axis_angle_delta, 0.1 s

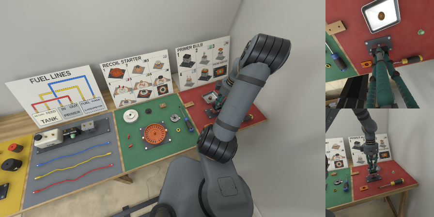R 555 16 90, 0 0 -100, 93 -37 0, 25. Camera 6 191 772, 51 18 -84, 33 -94 0

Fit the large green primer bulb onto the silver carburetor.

position: 0.1 -0.4 0.0
